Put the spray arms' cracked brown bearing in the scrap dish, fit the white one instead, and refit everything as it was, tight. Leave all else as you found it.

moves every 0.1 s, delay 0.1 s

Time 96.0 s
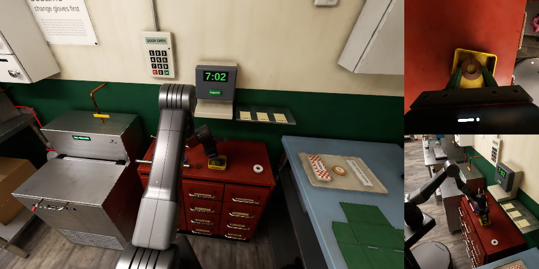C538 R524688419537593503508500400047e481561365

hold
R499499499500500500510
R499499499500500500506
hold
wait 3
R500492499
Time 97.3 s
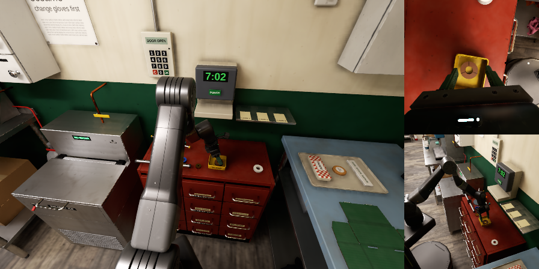C538 R527677416537593503508500400070e482554360

R546489468500504500500
R552495472500504500500
R555500479500505500500
R557503488500506500500
R558506498500505499500
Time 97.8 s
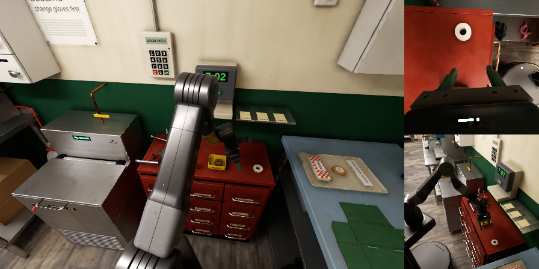C538 R553674402537593500500500400070e496549353

R557509508500504499500
R548511513500504499500
R535511513
R520510510501501500500
R508508505
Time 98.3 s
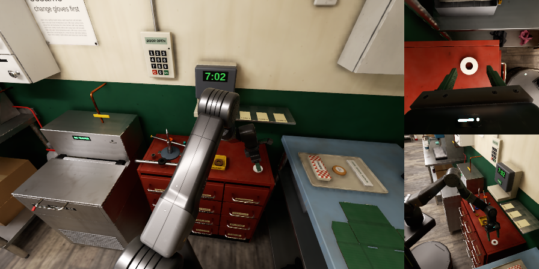C538 R578680406537593497493500400070e511562356

R501505501
R499502499500500499500
hold
hold
hold
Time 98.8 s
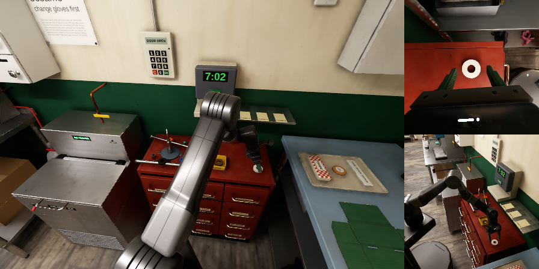C538 R579682407538593497493500400070e513565358

R499507500
R499515500
R499517500
R499512500
R499506499
hold
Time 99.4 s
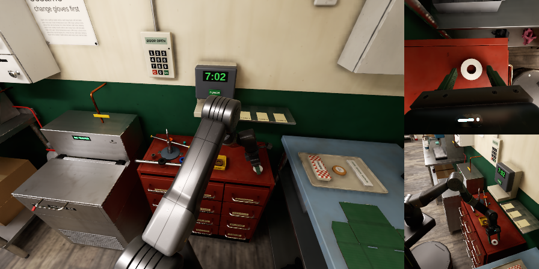C538 R578688408538593497493500400070e514569360

hold
R500499499500500500460
R500499499500500500460
R499499499500500500460
R499499499500500500460
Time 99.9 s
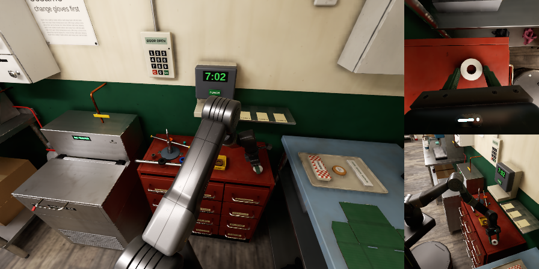C538 R578689408538593497493500400047e514570360

R499499499500500500490
R500499499500500500490
R500499499500500500490
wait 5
R497486498
R492472495501500500500
R478462489
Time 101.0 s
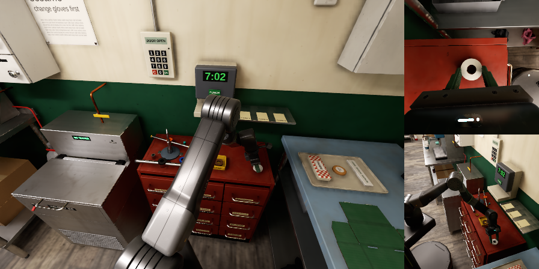C538 R578685407538593497493500400047e513568359

R464461483
R454462482
R450467483
R446471485
R443474488
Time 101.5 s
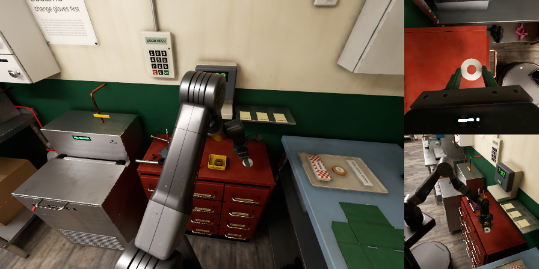C538 R556666400538593498493501400047e500547350

R441476492
R441477496
R441479501
R440480504
R440481508
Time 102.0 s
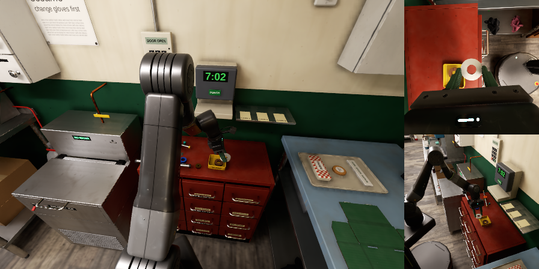C538 R525654398538593498493501400047e481534341

R440482512
R441483516
R442484520
R444485523
R445486526
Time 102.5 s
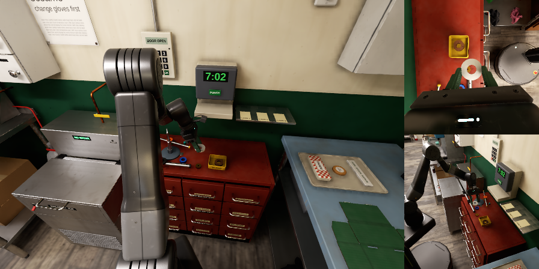C538 R494645407538593498493501400047e465532338

R446487530
R448488533
R451490535
R453491537
R456492539
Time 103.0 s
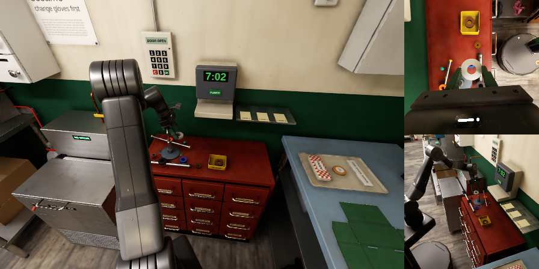C538 R466639426538593497493500400047e451539345

R461494539
R472499530
R483503519
R494504508
R499504502
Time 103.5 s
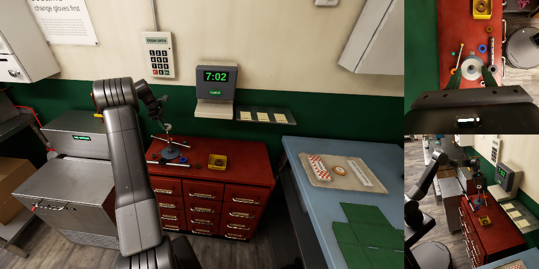C538 R451638442538593498493500400047e442553356

R500502499
hold
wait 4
R501499498
hold
R501499499
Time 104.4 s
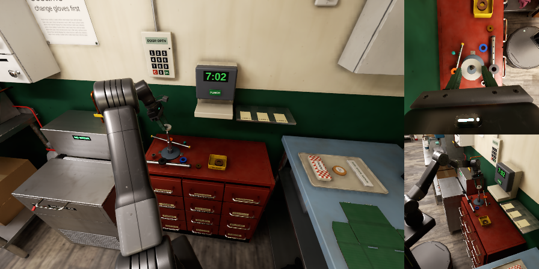C538 R451640442537593498493500400047e442554357

hold
hold
R500514499
R499530499
R499540499
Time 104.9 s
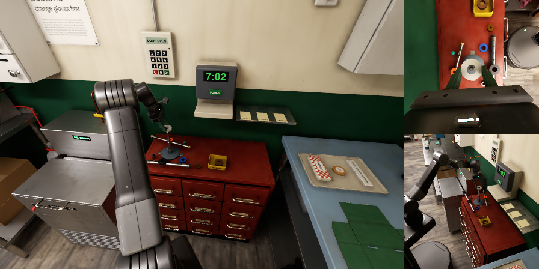C538 R451644442537593498493501400047e441555358

R500540499
R500535498
R500528498
R500519499
R500510499
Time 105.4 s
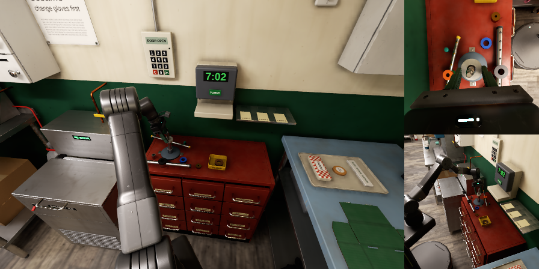C538 R451663442538593498493500400047e440563363

R500504499
hold
hold
hold
R500510499
R500522499
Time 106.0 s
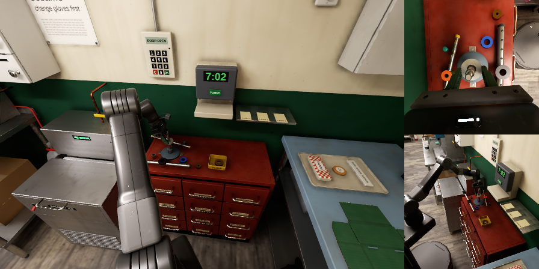C538 R451665442537593498493501400047e439564364

R500528499
R500527499
R500520499
R500513499
R500505499
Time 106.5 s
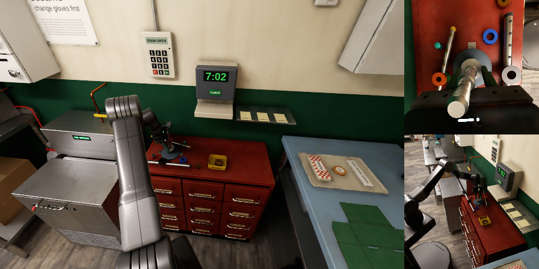C538 R451678442538593498493500400047e438572367

hold
hold
R500503498499500501523
hold
hold
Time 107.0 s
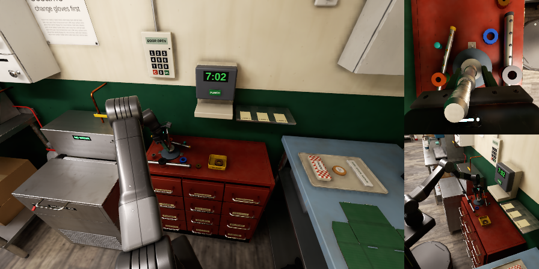C538 R451678442538592497493500400047e438573368

R500502498
hold
hold
hold
hold
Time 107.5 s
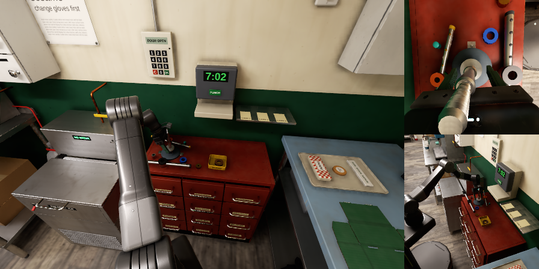C538 R451679442537593497493500400070e438573368

hold
R500490500
R500482500501500500460
R500486499501500500460
R500495499500500500460
R500500499500500500466
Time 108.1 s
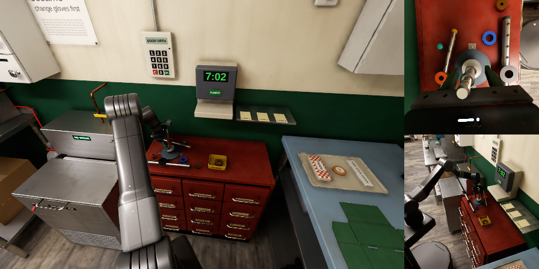C538 R451674442537593498493500400051e439570367

R500499499
hold
hold
R500503499
R500506499
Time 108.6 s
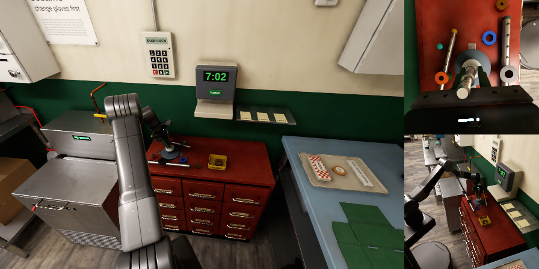C538 R451674442537593498493501400028e439570366

R500508499
R500507499
R500504499
hold
hold
R500499499499500500514
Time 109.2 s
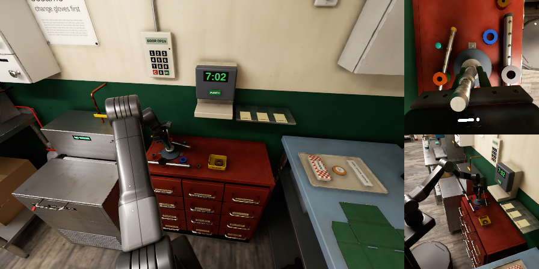C538 R451677442537593498493501400028e438572368

R500492499
R499478498
R497465497
R488458495501500501500
R478458492501500503500
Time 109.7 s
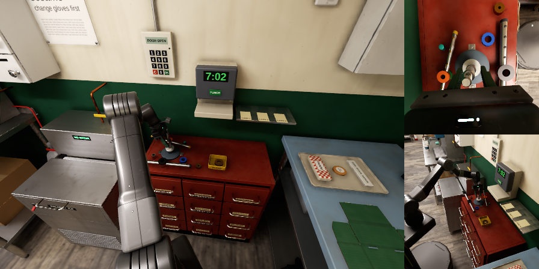C538 R450669442537593497493500400042e439567365

R468468486500500505500
R463484481500501507500
R465503475500502510500
R473518469501503513500
R486529467501503516500
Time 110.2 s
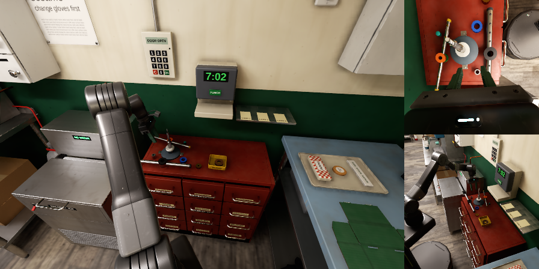C538 R434657434527596498491500400042e435556356

R499535468502503517500
R510535474502503514500
R513530480501502510500
R509521489500501506500
R503512496
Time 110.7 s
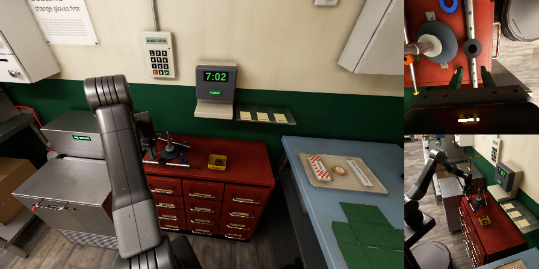C538 R433674420502600500486500401042e440551354

R500504499
hold
hold
R500512499
R501524499
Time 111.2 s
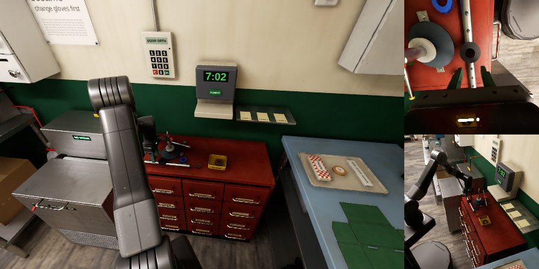C538 R434678419500600500486500401042e440552355

R501527499
R500520500
R500511499
R500503499
hold
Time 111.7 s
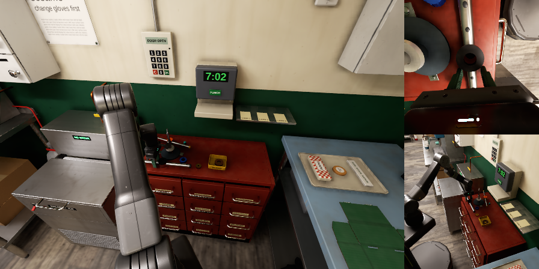C538 R434689419500600500486500401042e439559359

R500499499500501500460
R500499499500501500460
R500499499500500500460
hold
hold
R500499499500500500474
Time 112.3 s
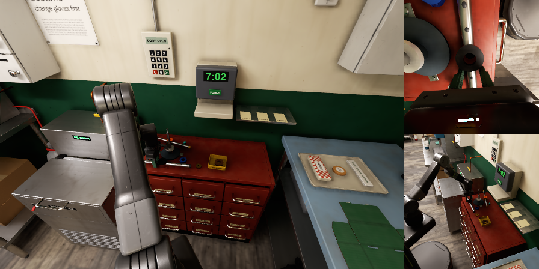C538 R434689419500600500486500401026e439559359

hold
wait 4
R500487498
R500474495
R499461488
R499455480
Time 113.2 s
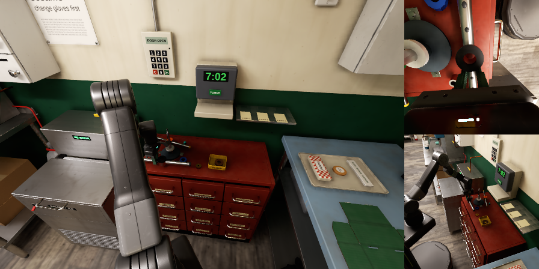C538 R434682417499600500486500401021e439555357

R499452474
R499453474
R500455480
R502456489
R504460503
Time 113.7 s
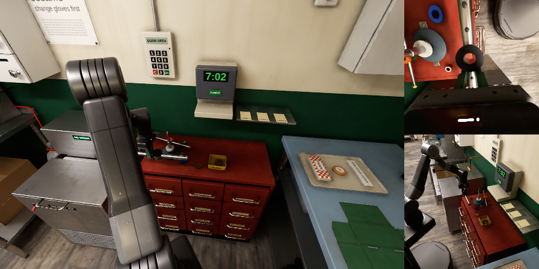C538 R434658406500600500486500401021e443537340

R506464517
R508470531
R509473540
R509479546
R509484548
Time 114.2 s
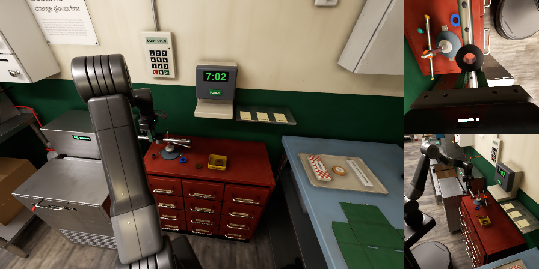C538 R438641420500600499486499401021e447535339

R509489546501500499500
R507492542
R505497531
R503501519
R501503508
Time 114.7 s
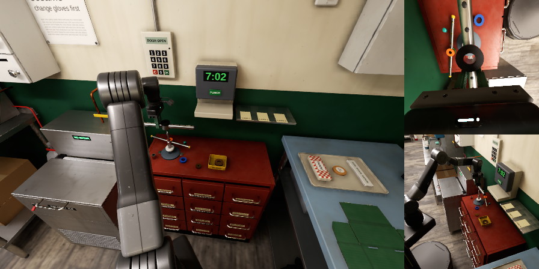C538 R442638442500600500486500401021e448548353

R500503501
R500501499
hold
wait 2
R500513498
R500529498
